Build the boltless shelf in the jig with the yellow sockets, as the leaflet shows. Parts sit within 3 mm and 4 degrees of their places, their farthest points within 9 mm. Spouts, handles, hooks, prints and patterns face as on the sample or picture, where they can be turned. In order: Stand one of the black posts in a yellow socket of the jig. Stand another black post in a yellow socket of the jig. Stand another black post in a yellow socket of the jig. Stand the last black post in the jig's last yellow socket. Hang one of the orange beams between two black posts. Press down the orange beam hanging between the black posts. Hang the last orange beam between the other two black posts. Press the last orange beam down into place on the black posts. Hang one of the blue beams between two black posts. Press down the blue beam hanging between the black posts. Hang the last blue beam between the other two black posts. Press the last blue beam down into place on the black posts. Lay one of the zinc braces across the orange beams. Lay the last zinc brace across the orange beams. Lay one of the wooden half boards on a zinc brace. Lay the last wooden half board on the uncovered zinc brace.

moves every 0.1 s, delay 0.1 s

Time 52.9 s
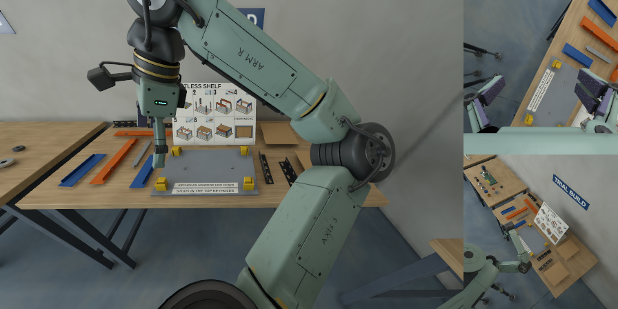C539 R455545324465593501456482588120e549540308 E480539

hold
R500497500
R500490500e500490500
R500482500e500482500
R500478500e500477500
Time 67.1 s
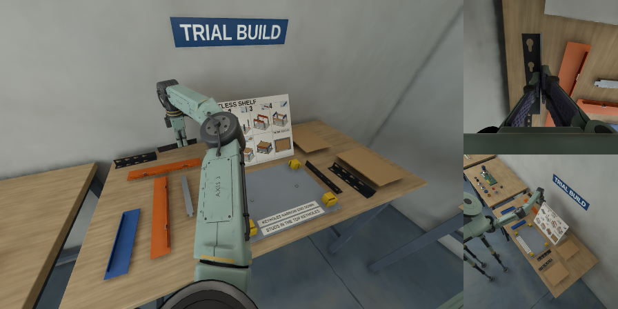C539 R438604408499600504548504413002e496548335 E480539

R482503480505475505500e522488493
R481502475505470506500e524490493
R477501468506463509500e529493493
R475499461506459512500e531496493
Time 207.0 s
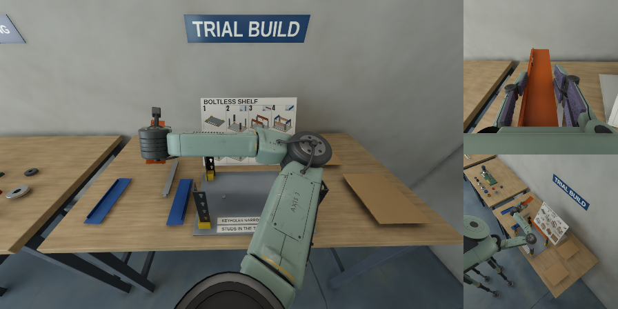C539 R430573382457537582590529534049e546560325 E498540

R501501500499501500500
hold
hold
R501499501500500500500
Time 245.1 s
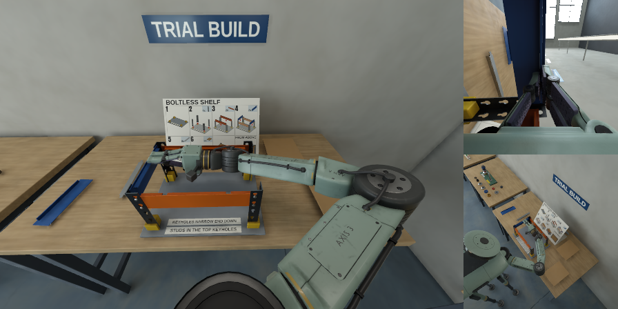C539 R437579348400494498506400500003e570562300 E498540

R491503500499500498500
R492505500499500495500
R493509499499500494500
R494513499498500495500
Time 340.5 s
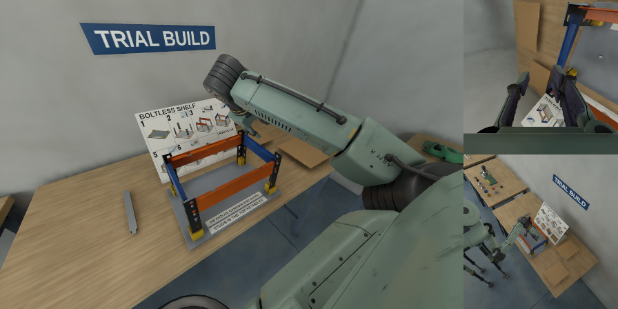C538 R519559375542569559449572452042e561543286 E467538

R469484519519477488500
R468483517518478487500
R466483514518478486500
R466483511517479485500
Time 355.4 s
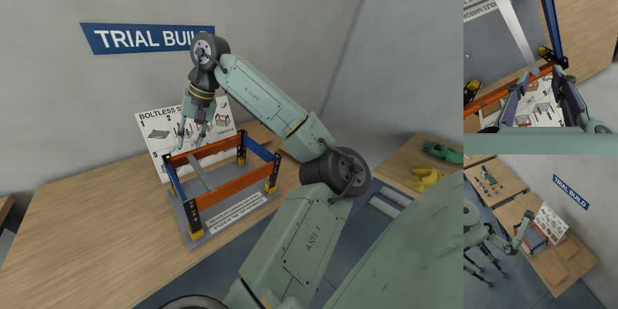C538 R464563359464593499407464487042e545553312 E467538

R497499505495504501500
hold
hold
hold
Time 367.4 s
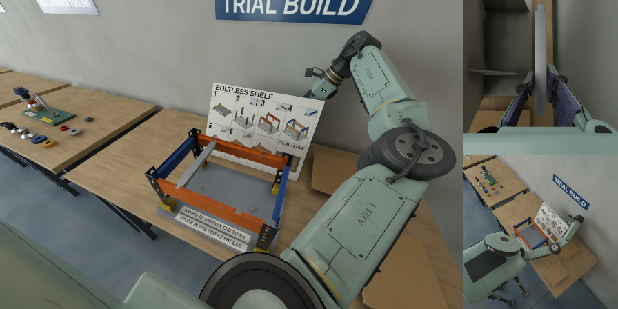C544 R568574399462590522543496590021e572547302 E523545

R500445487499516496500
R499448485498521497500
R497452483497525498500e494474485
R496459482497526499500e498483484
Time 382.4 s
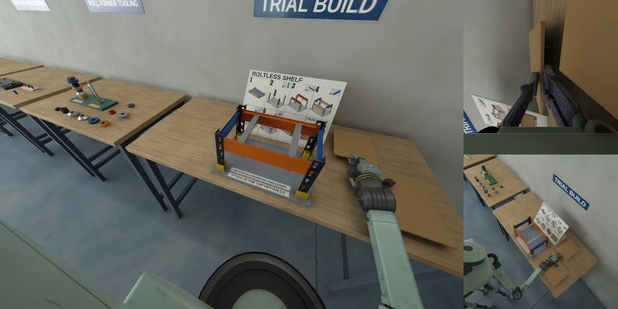C544 R630615366540521589492598481009e578623228 E523545

hold
hold
R500500499500500500500
R500497499502500499500
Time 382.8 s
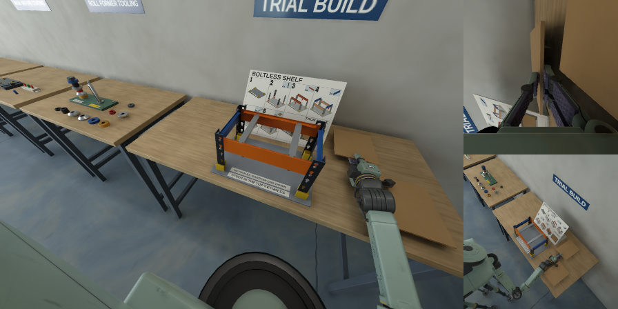C544 R630615366540519589492598483008e577624228 E523545

R500492500505500498500
R500486500507500497500
R500477500507500497500
R500465500507500496500e502498503
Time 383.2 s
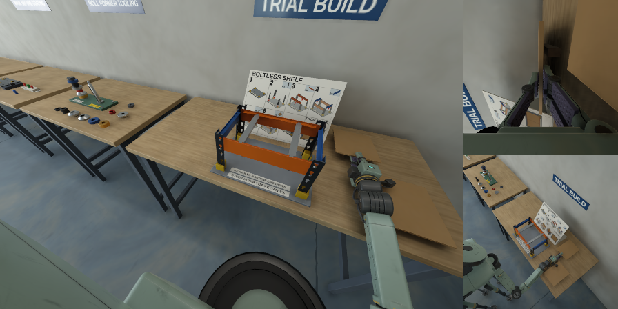C544 R629611366541509591496600492005e574628228 E523545

R501454501506500497500e509489505
R501450503e514483507
R503445504501502500500e518476511
R504444504499503500500e520470512
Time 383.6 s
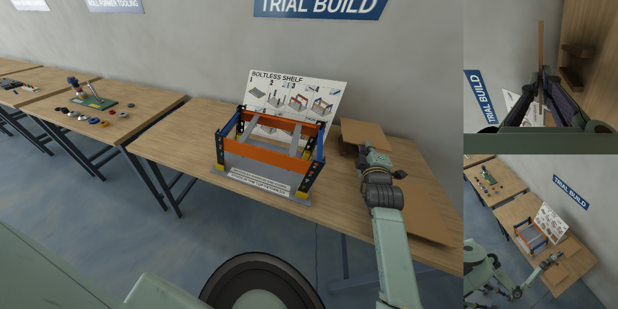C544 R630595367541503591499600497005e578624230 E523545

R506442501498504501500e521463512
R508444498497505502500e520459509
R510445492496505502500e518454504
R512446486496504502500e514453497
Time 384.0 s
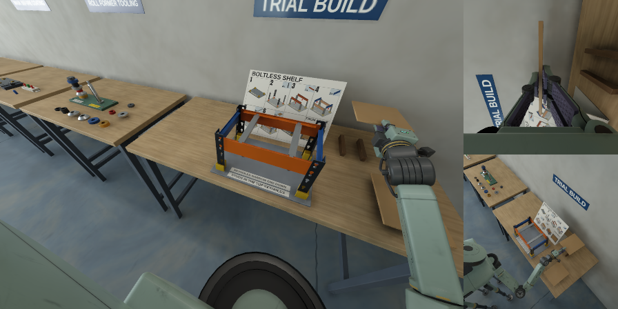C544 R633569367547508588496600493005e589603235 E523545

R514450477496503501500e509455489
R515456470497502501500e504459483
R517464462497501501500e499468476
R518469456498500501500
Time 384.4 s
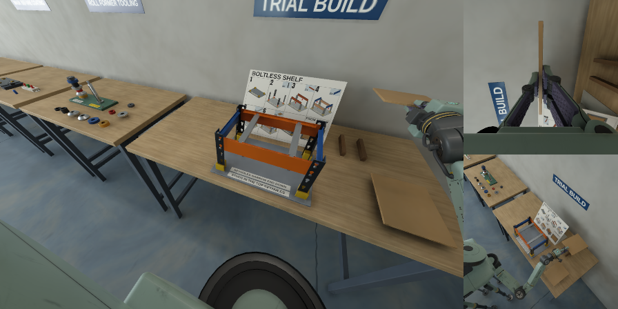C544 R638551359550515586493599487005e591589231 E523545

R519477452498499500500
R519481449499499500500
R519486447499498499500
R518489446500497499500
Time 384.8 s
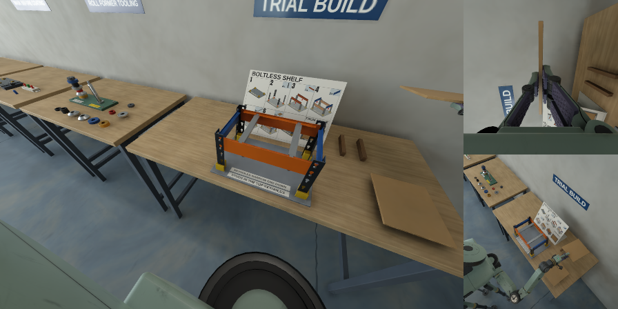C544 R646540337548519586492598483005e587582215 E523545

R518493446500497499500
R518495446500497499500
R517496448500497498500
R515496455501497498500
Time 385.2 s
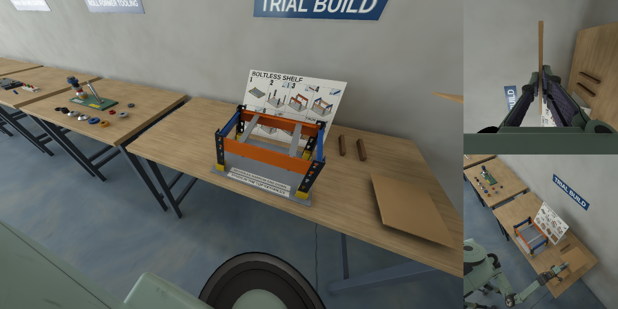C544 R653537314544519588494598482005e582585207 E523545

R512498466
R508499477
R504499489500500500500
hold
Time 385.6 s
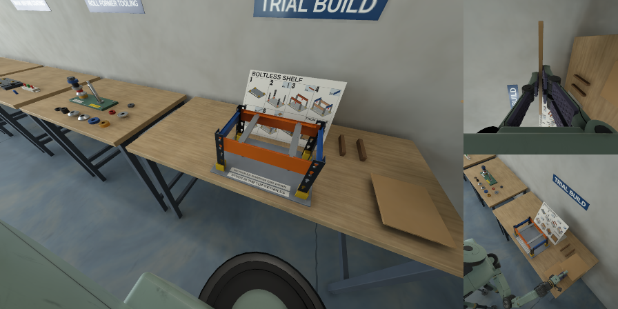C544 R657536301542518589496598482005e580587204 E523545

hold
hold
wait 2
B500501500
B500504500
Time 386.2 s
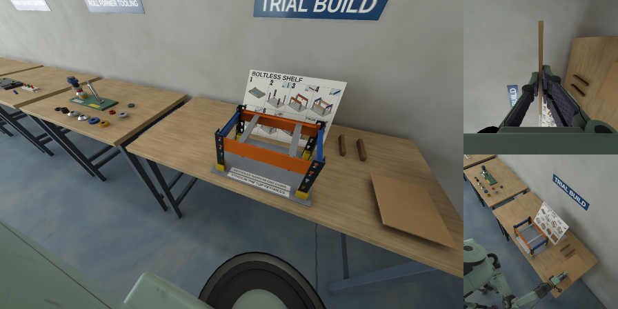C544 R657536301542518589496598482005e580587204 E523545

B500507500
B499510500
B498513500
B498516500
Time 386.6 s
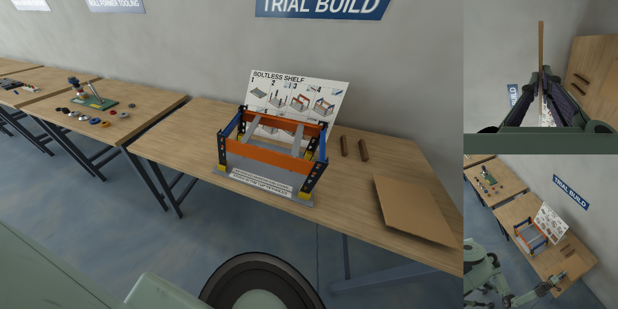C544 R657536301542518589496598482005e579587204 E523545

B498519500
B498522500
B498524500
B498527500
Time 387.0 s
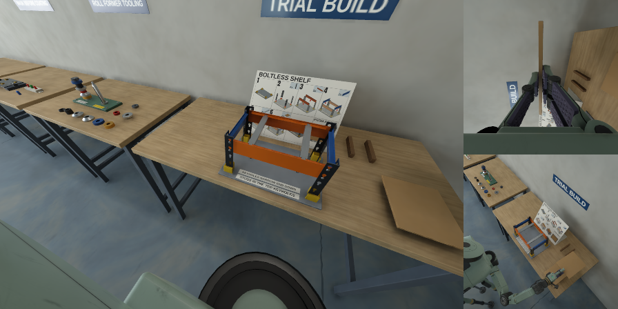C544 R657536301542518589496598482005e580587204 E523545

B497529500
B497532500
B497534500
B497535500
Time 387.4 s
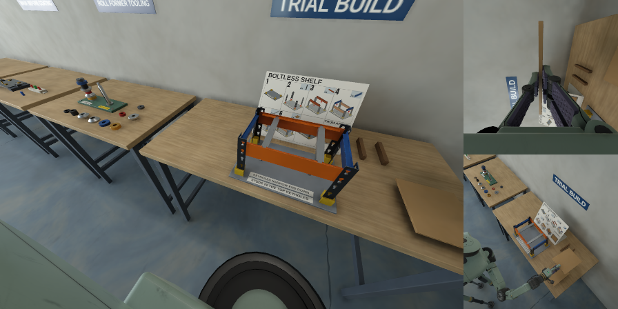C544 R657536301542518589496598482005e580587204 E523545

B496537500
B496539500
B496541499
B496543499
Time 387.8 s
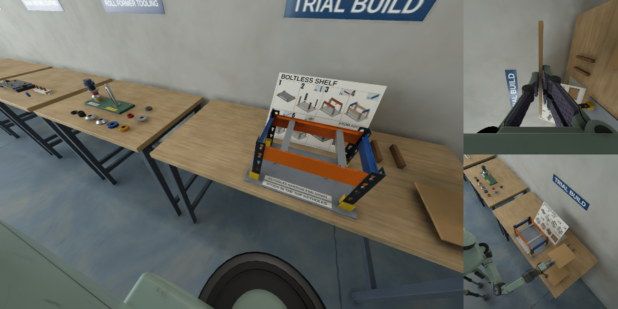C544 R657536301542518589496598482005e578587205 E523545

B496543500
B495545500
B495546500
B495547500
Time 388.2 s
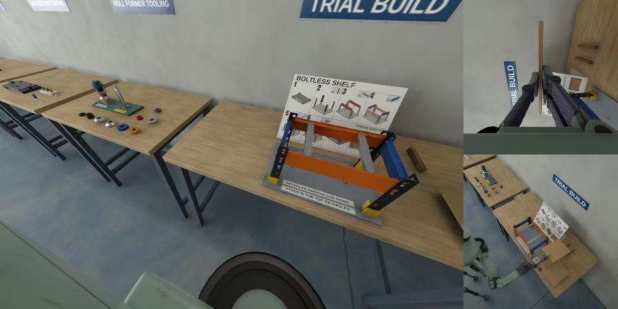C544 R657536301542518589496598482005e578587205 E523545

B495548500
B495549500
R499499500 B496548500
B496549500
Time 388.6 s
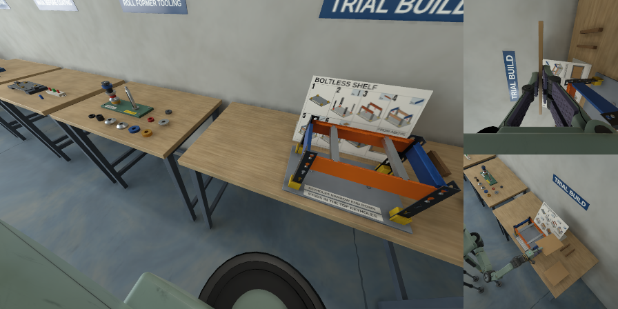C544 R657536301542518589496598482005e578587205 E523545

B495549500
B495547500
B495547500
R500500500 B496546500
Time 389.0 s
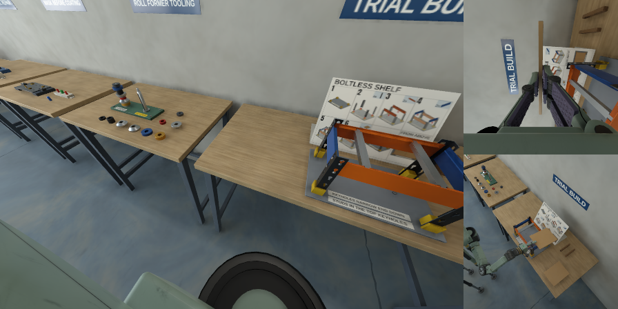C544 R657536301542518589496598482005e578587205 E523545

B496545500
B496544500
B495544499
B496542499
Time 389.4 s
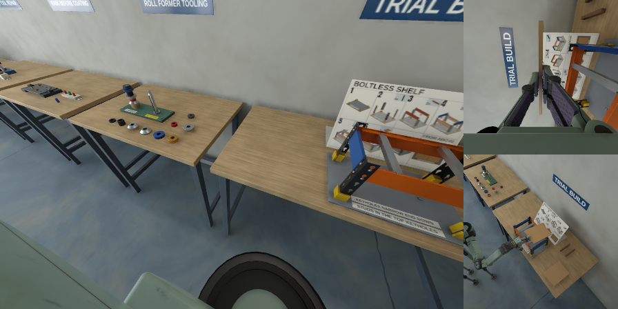C544 R657536301542518589496598482005e578587205 E523545

B496541500
B496539500
B496538500
B497535500
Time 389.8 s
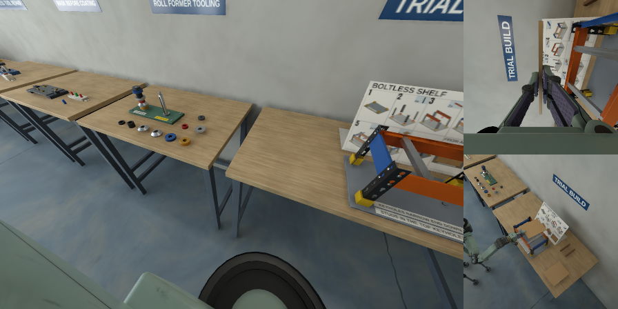C544 R657537301542518589496598482005e580587204 E523545

B497533500
B497530500
B497528500
B497525500
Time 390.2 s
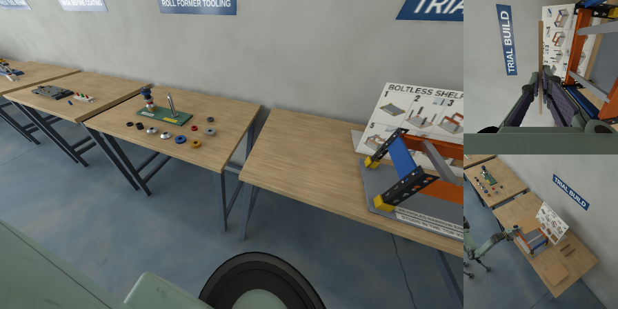C544 R657536301542518589496598482005e579587204 E523545

B498524500
B498520500
B498518500
B498515500
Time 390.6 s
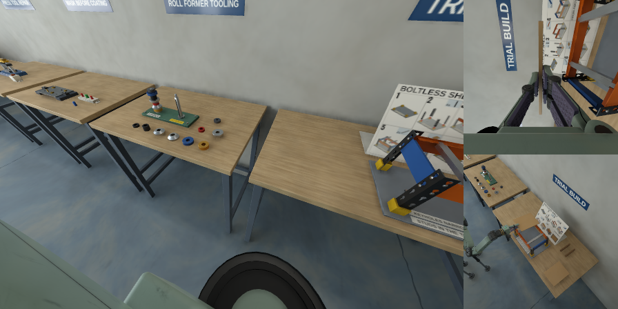C544 R657536301542518589496598482005e581587204 E523545

B499512500
B500509500
B500506500
hold
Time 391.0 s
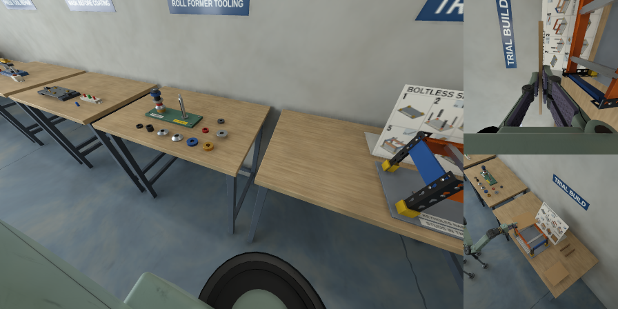C544 R657536301542518589496598482005e580587204 E523545

hold
hold
hold
hold
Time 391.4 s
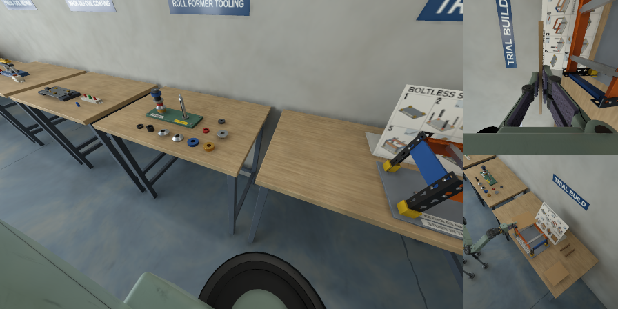C544 R657537301542518589496598482005e580587204 E523545

E497499
E482495
E455488
E420478
E388469
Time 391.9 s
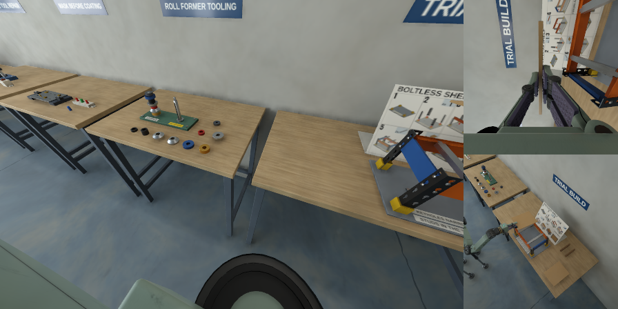C543 R650537316533518593498598482005e583587212 E517543

E363462
E349458
E348458
E359461
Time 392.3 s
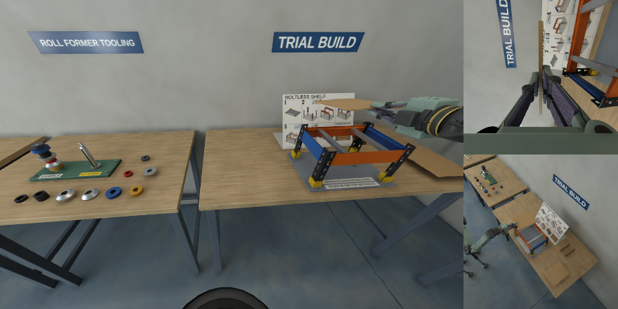C535 R596539375487518598506598483005e584590252 E490536

E381468
E413477
hold
hold
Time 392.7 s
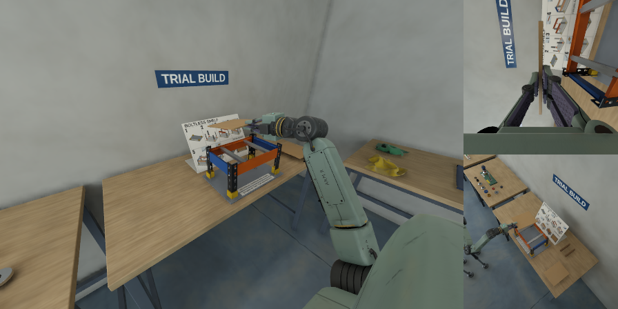C527 R503542404437518575515598489005e559592294 E458527

hold
hold
hold
hold
hold
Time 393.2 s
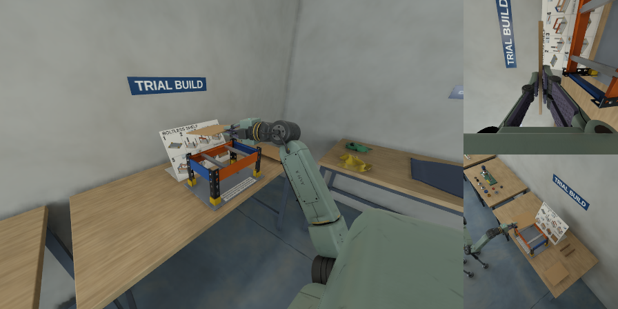C526 R495542404433518572515598489005e556593297 E455526

R505503500
R509509501
R510519501
R505529500
R498537499
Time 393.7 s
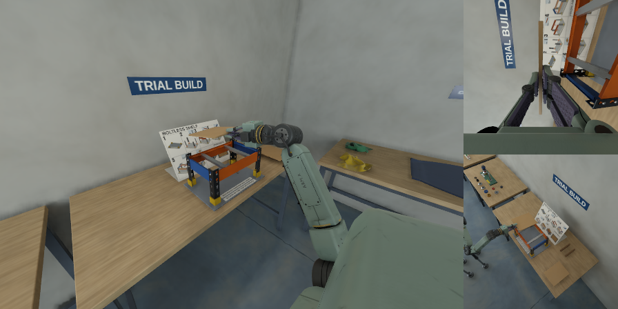C526 R498548405433518572515598490005e557598295 E455526

R493540499
R492537499
R494531499
R496521499
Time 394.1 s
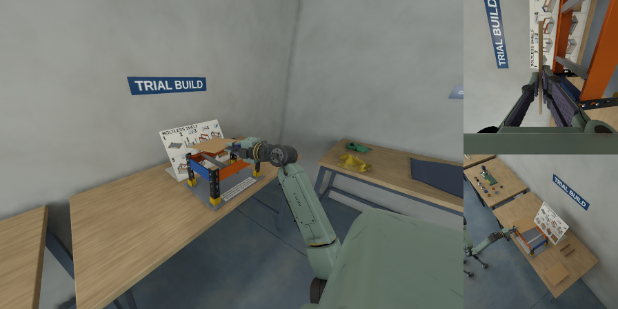C526 R495563404433518572515598490005e556609292 E455526

R499513500
R500505500
R500502500
hold
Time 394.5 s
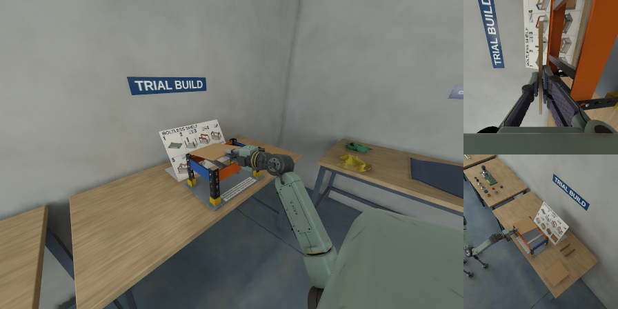C526 R495568404433518572515598490005e555612291 E455526

hold
R500503500
R499508501501499500500
R498512502
